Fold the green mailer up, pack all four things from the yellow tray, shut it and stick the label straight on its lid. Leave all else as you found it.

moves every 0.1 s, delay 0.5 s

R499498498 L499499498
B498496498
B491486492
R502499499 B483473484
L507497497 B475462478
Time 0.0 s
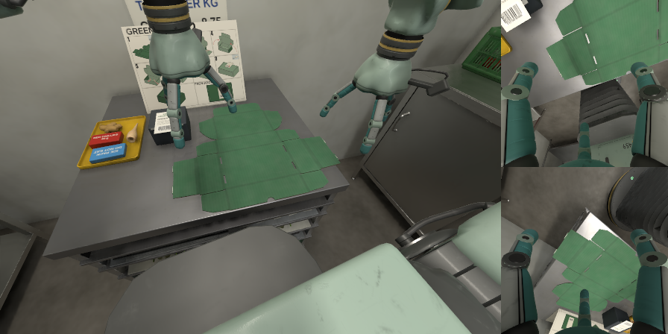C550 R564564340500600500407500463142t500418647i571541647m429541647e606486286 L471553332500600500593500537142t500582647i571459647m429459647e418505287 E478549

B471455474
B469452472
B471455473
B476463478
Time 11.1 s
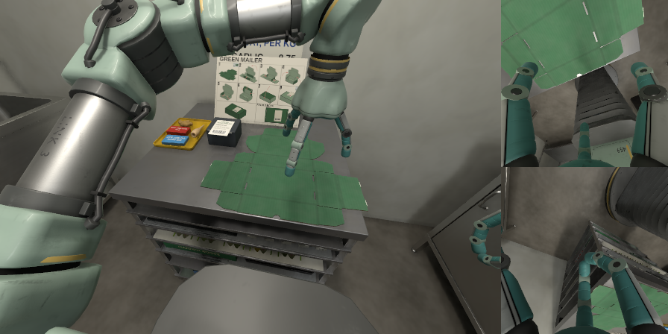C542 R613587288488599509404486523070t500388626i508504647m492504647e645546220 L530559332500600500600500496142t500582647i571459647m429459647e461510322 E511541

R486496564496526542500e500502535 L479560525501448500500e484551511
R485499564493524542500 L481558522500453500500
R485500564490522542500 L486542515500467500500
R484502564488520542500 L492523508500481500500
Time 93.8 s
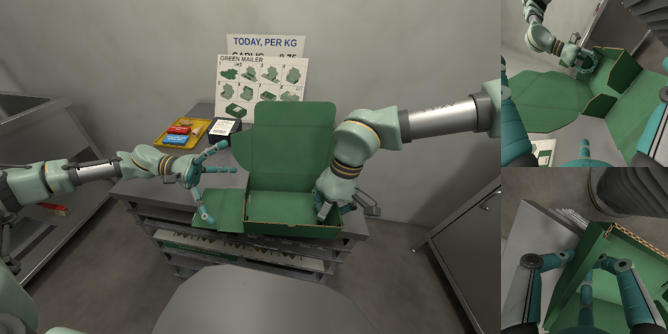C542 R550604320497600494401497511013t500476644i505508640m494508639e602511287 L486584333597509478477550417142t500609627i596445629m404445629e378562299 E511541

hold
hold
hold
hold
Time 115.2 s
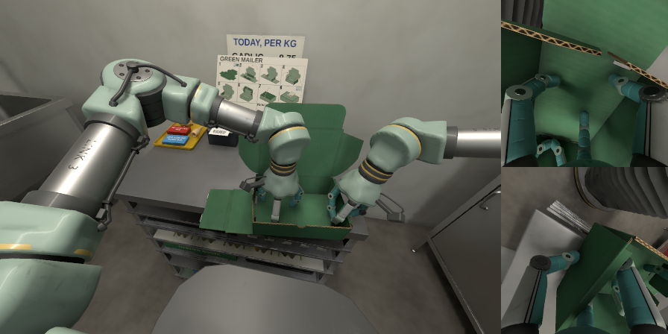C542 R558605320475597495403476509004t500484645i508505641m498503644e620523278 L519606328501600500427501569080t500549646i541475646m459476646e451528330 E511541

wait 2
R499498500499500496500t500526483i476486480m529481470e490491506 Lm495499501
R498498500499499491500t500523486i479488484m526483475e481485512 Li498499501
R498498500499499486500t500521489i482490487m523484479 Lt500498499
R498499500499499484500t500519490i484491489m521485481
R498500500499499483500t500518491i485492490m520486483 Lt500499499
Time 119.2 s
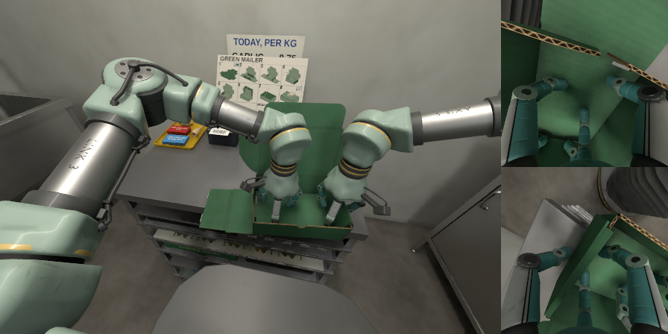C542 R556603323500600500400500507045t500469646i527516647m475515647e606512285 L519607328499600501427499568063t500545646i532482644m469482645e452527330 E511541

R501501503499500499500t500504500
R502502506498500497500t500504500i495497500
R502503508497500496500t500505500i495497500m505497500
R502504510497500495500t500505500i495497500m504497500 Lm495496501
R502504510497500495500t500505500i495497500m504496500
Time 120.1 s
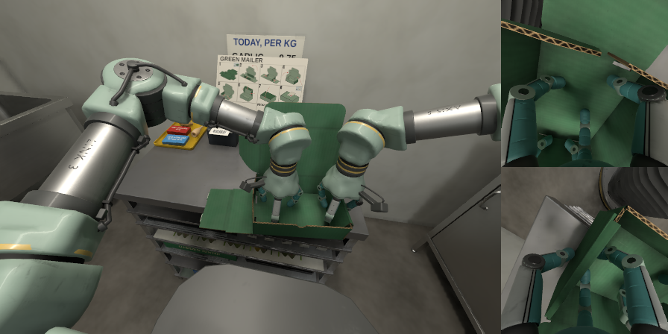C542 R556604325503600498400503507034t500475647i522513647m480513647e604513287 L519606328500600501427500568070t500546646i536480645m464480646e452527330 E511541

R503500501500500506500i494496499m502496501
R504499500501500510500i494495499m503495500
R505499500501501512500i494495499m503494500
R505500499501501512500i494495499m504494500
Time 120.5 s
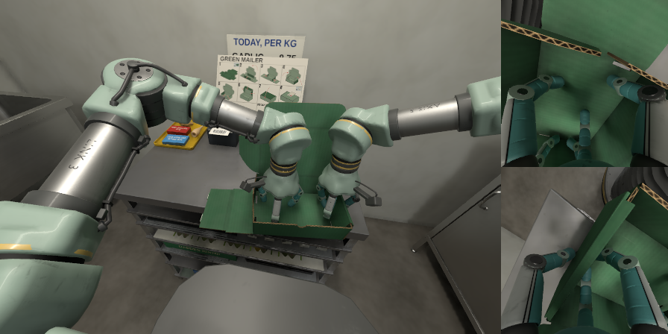C542 R557605327507600494401508507027t500475647i518511648m487511646e600513290 L519606328500600501427500568072t500546646i537479645m462479645e452527330 E511541

R505500499501501512500i493494498m505494499
R504500499501501512500i498497498m506493499
R505500499500501512500t500506498i490493494m508491494
R505500499500500512500t500518492i476484483m523483482
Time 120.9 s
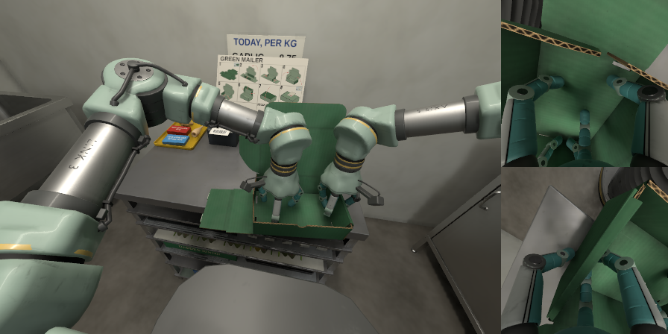C542 R557605328501600495400501507022t500474647i514510648m489510647e602514289 L519606328500600501427500568072t500546646i537479645m462479645e452527330 E511541

R505499498501500511500t500528485i465478470m534477467
R504498499501501508500t500529483i467478467m534476464
R502497499i468480467
Ri468482469m533481466
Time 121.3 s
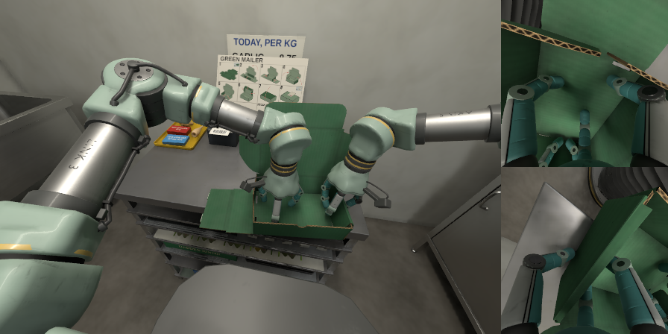C542 R557605328487599496401488508020t500474647i512509648m491509649e610518285 L519606328500600501427500568072t500546646i537479645m462479645e452527330 E511541

hold
hold
R499497500500500496500t500520489i472484475m530483473 Lt500504501i506496502m494496502
R498498500500499492500t500517491i475486479m527485477 L500506498t500517503i517490504m483490504
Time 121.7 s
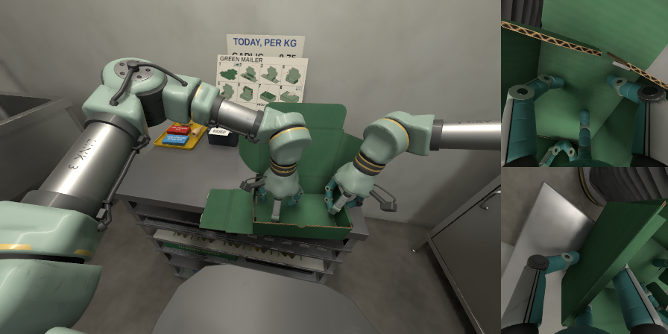C542 R558606327477597496403477508002t500483643i505503644m496503645e616523281 L519606328500600501427500568072t500546646i537479645m463479645e452527330 E511541

R498498500499499488500t500515493i477487482m524486480 L502496498t500530502i527483503m473484503
R497499500499499486500t500514493i479488483m523487481 L505483498t500531500i531481501m469481501
R498500500499499486500t500513494i480489485m521488483 L506467497i532481496m471483496e505477493
R497501498499499486500t500512494i481490486m520489484 L506449494t500511498i516491496m486491496
R498500497500500490500i481491487m519489485 L504443484501500498500t500506498i506496497m496498498
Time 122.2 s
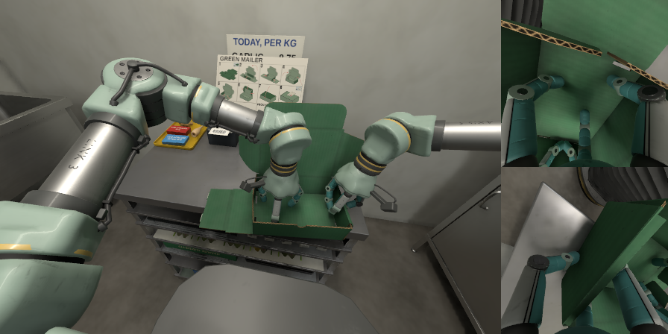C542 R558606327477597496403477509002t500483643i505503644m496503645e616523281 L519606328500600501427500568072t500546646i537479645m463479645e452527330 E511541

R498500498500500494500t500512494i482491487m519490486 L504445472502501497500i501499499m501501500
R499500499m518490486 L506456457504501494500t500499500
Ri482492488m518490487 L512467445505501492500t500499500i500499500m501501500
Rt500512494 L520480439506501491500i499501500m501500500
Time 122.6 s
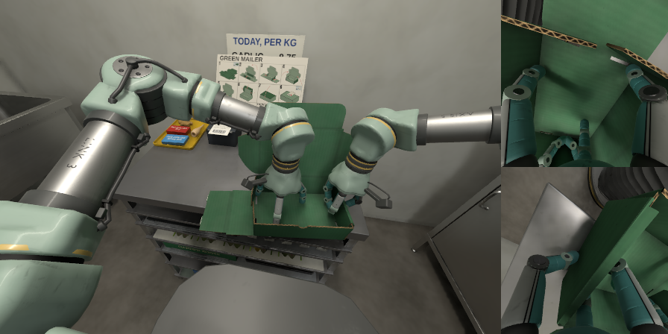C542 R558606327491599495401491508003t500482644i506502644m496502645e609518284 L520603328500600500427500568139t500578648i567461648m432461648e452525328 E511541

L530488439506501490500i498501501
L539494443507501488500
L548496450508501486500
L555496460510500483500
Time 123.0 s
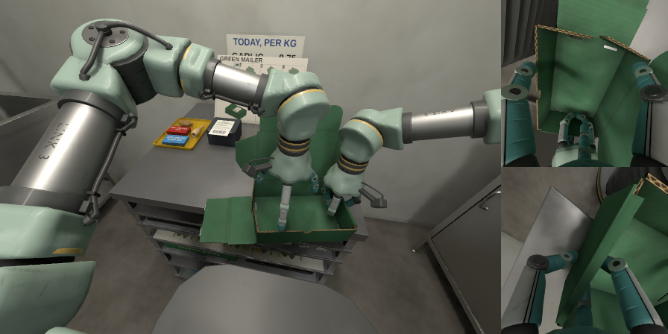C542 R558606327499600495400500507004t500481645i506501644m496502645e605516287 L522586321503600502427501569142t500583646i572458646m428459646e452514325 E511541

Rt500511495 L560497471512500481500
Ri483492489 L560498482512500481500
L556501492510500484500
L549504502507500488500
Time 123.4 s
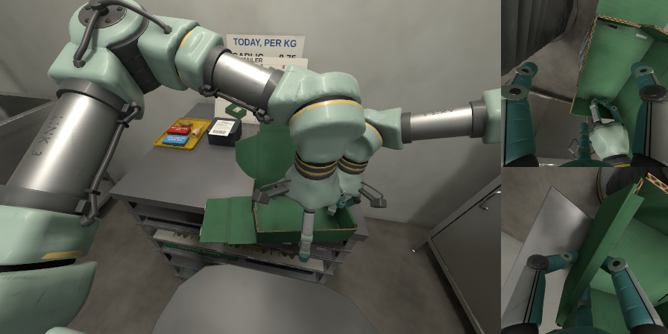C542 R558606327499600495400500507004t500481645i506501644m496502645e605516287 L531581302514599510428503570142t500582646i571459646m429459646e459509322 E511541

L543506509505500491500
L539508514504500494500e521525503
L535508515503500495500
L524506511
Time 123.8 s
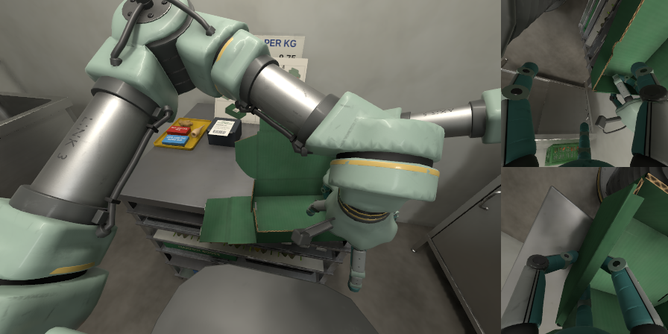C542 R558606327499600495400500507004t500481645i506501644m496502645e605516288 L550580292532592522430508571142t500582646i571459647m429459646e475508317 E511541

L513502506
hold
hold
hold
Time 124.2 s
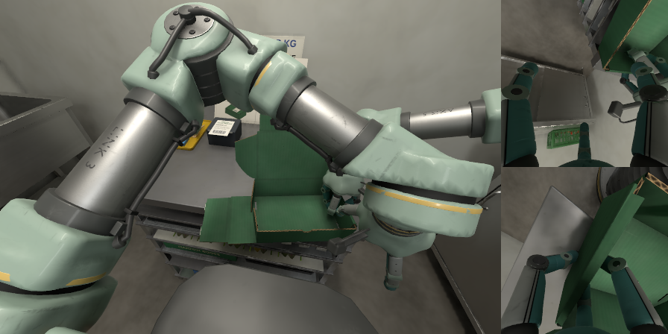C542 R558606327499600495400500507004t500481645i506501644m496502645e604516288 L565582294542586528431511571142t500582646i571459647m429459646e485512315 E511541

hold
hold
hold
L497499500
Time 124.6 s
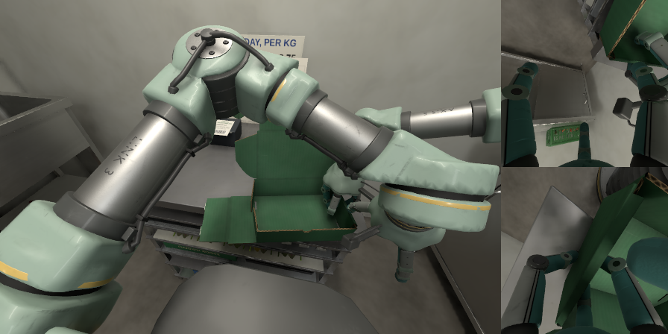C542 R558606327499600495400500507004t500481645i506501644m496502645e604516287 L572583297544585529431512571142t500582646i571459647m429459646e488516315 E511541

hold
hold
L498499499
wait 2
L504500501500496500500e506508501
L509502504500493500500e512514500
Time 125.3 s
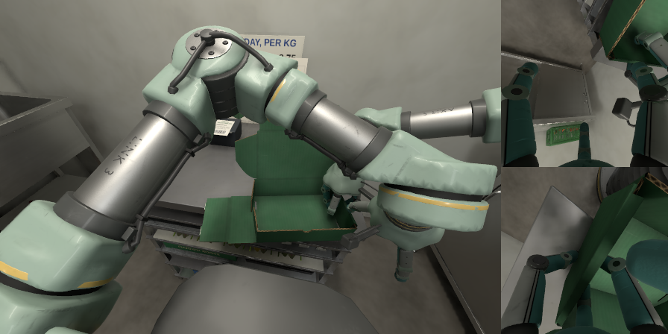C542 R558606327499600495400500507004t500481645i506501644m496502645e604516287 L571583297544585529431512571142t500582646i571459647m429459646e488516316 E511541

L512506504500491500500e515519500
Rm517491487 L510510504500492500500e513520501
L505510502e509519502
L502509501e504517504
L500507500e502513504
L499506499e501510503
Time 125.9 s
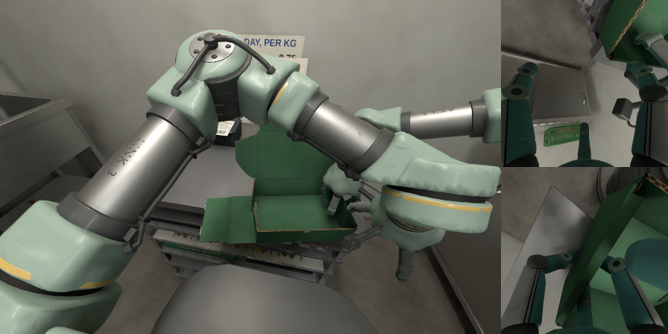C542 R558606327499600495400500507004t500481645i506501644m496502645e604516288 L573584298543585530429512569142t500582646i571459647m429459646e489518316 E511541

L499507499
R499501499 L499509500
L498510500499500499500t500498501
R499501499 L498511501
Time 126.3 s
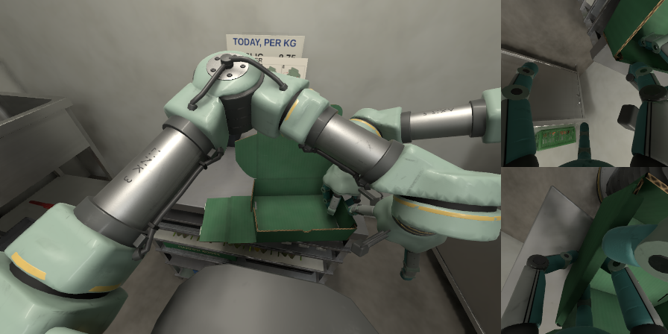C542 R558606327499600495400500507004t500481645i506501644m496502645e604516287 L575587299541585533424512564142t500582646i571459647m429459646e493523316 E511541

R499501499 L498512501t500496502
L498513501
R499502499 L498515501t500495502
L498515501t500494503
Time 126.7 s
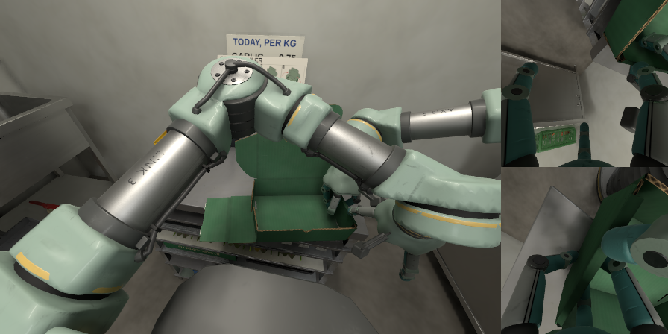C542 R558606328499600495400500507004t500481645i506501644m496502645e604516288 L576588299540585535424510564142t500584646i571459647m429459646e494524316 E511541

L498515501
Lt500493503
Lt500492503
Lt500491503
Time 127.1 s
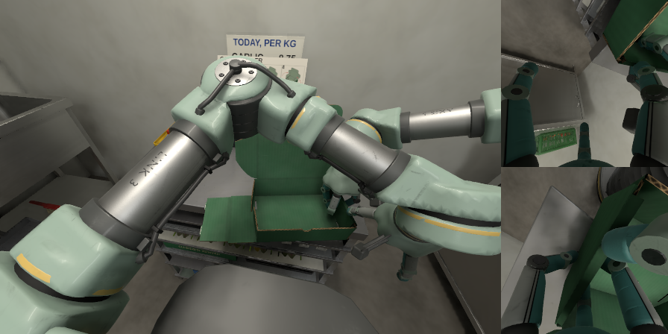C542 R558606328499600495400500507004t500481645i506501644m496502645e604516288 L576589300539584537424507565142t500585645i571459647m429459646e496524315 E511541

Lt500491504
Lt500490504
hold
Lt500489504
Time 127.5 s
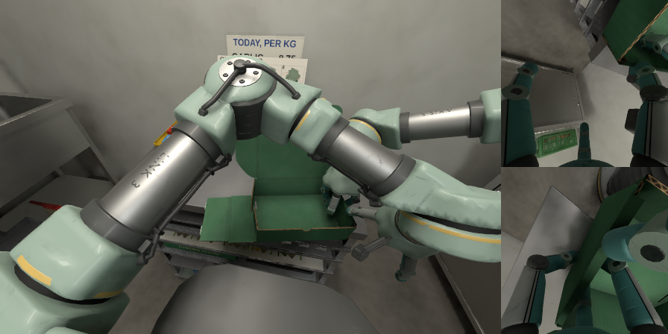C542 R558606328500600495400500507004t500481645i506501644m496502645e604516289 L576590300538584538424504565142t500585645i571459647m429459646e497523315 E511541

R499501499t500506498i491496495m509495495
R499500499t500501500i499500500m501500500 Lt500489504
R499499499t500499500i501501500m499501500 Lt500488504
R499498500t500497500i502501500m498501500
R499497500t500496499i503501499m497501499 Lt500488505
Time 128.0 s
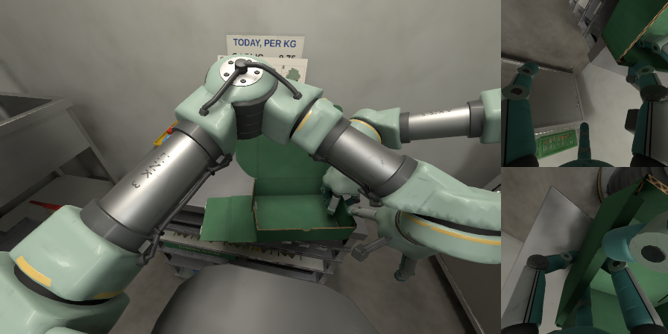C542 R558606328500600495400500507004t500481645i506501644m496502645e604516289 L576590300537584539424504565142t500584646i571459647m429459646e497523314 E511541

R499496501t500491500i510506500m489506500 Lt500488505
Rt500491501i512509501m482510500
R499497502t500495502i511508502m483510501 Lt500487504
Rt500500501i507506501m491505501
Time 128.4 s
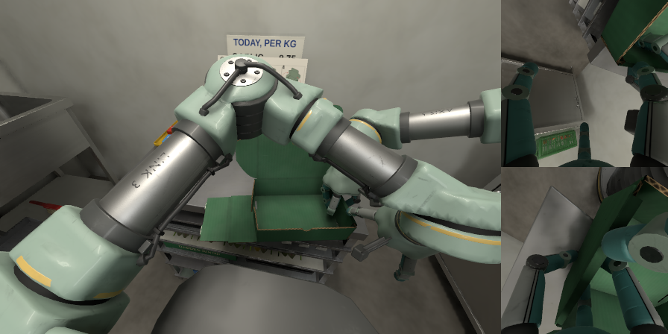C542 R558606328500600495400500507007t500479645i508502645m495503646e604516289 L575590300537584539424503565142t500584646i571459647m429459646e497523314 E511541

R498498502t500504501i503503501
R499498502 L499508501t500486505
R499498501m501500500 L499499500
Ri501500500 L500491500
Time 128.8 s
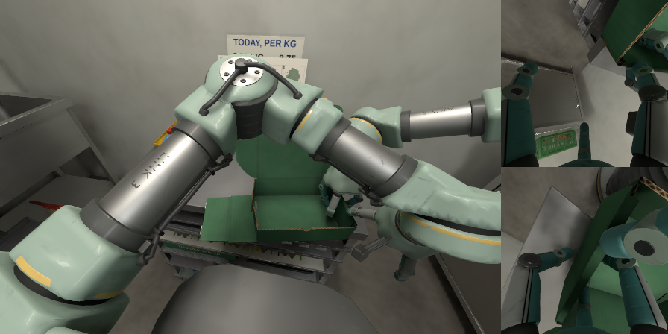C542 R558606328499600495400500507030t500470645i517509645m483510645e605516288 L575590300537584539424503565142t500584646i571459647m429459646e497523314 E511541

L500483499
L500481498
L499485497t500496501
Lt500505498
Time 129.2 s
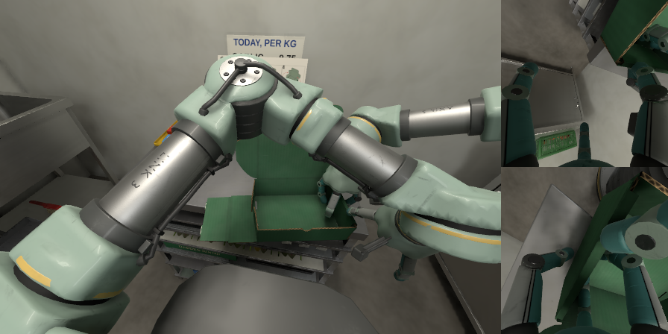C542 R558605329499600495400500507036t500473647i522513646m477513646e604516288 L575590300537585539424504564142t500583646i571459647m429459646e497523314 E511541

Lt500510496
L499498499t500510496
hold
Lt500503499
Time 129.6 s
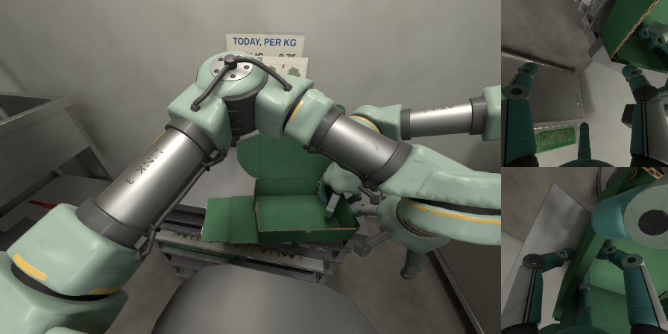C542 R557605328499600495400500507036t500473647i523513646m478513646e604516287 L575585299540585534424510564140t500570651i571459647m429459646e494522315 E511541

hold
R498499499
R497499499
hold
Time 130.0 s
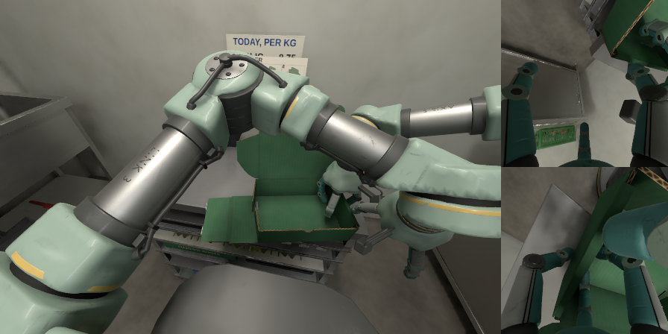C542 R557605328499600495400500507036t500473647i523513646m478513646e604515287 L575584299541585533424511564142t500580647i571459647m429459646e493522316 E511541

hold
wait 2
Rt500495499i504503500m495502500 L488490487498500502500t500491500i493504500m508505500
R499496499t500494499 L477483475496501505500t500487500i490506500m511506500
R500482496501498500500t500496499 L463481469494502508500t500488500i491506500m510506500
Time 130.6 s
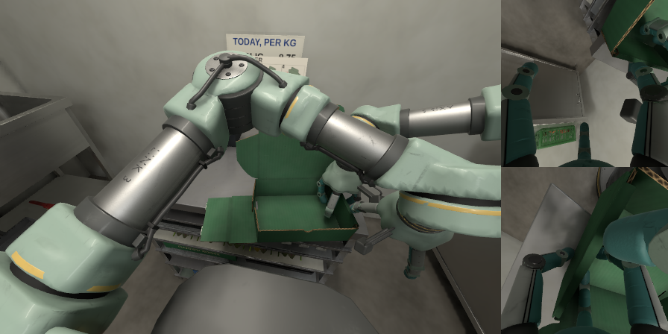C542 R557605328499600495400500507036t500473647i523513646m478513646e604515288 L575584299541585533424512564142t500582646i571459647m429459646e493522316 E511541

R500466494503495500500t500499500 L454485472492503511500t500492500i491505500m509506500
R500453492504493500500e503472481 L447492479490504514500t500494500i491505500m510506500
R502451492504492499500 L443498485489505515500t500495500i491505500m510506500
R512465491503494499500 L441503489489505516500t500495500i491505500m510505500
R520483491 L441507491489506516500t500494500i491505500m504502500
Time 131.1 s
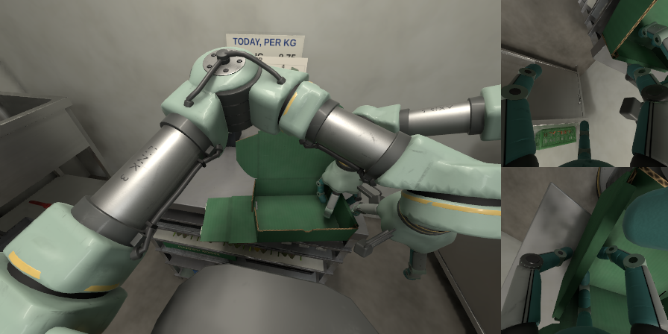C542 R557605328499600495400500507043t500470646i525514646m475514646e603515288 L573582296540586532424511564132t500574647i564463647m436463647e492520315 E511541

R520500493 L444513491491508515500t500492500i497502500m504502500
R513508496 L446520492492511514500t500492500i497502500m503502500
R504513498 L448526493494514512500t500501500i496503500m505503500
R500513499500500500500 L449530493494516511500t500490500i480512497m519511497
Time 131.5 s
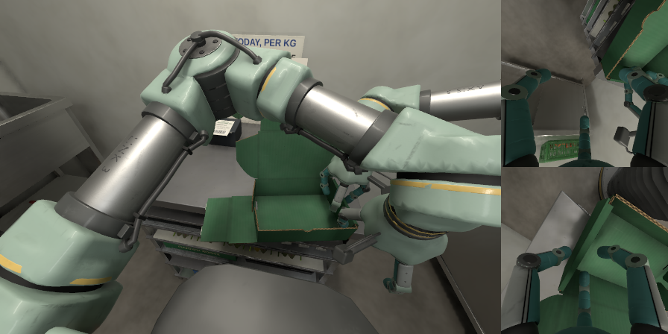C542 R557593326500600498400500501046t500469646i527515647m473515646e605508282 L557579288529593522425507566108t500564647i554469647m448470647e485517318 E511541

R499510499 L450533493495516510500t500498500i499501500m501500500
R499505499 L453532493495515509500t500497500m496498500
L465523495496511507500t500500499i508495501m492495501
Lt500500499i504497500m495498500
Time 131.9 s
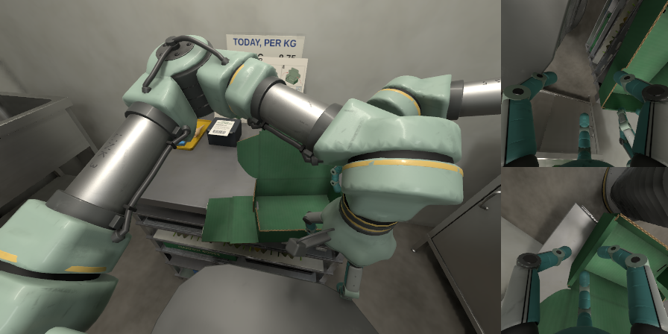C542 R563590324500600500400500498046t500469646i527516646m473516646e609507277 L539583285514599510430503572093t500556647i547473647m454473647e476519322 E511541

Lm498499500
hold
Lt500500501
hold
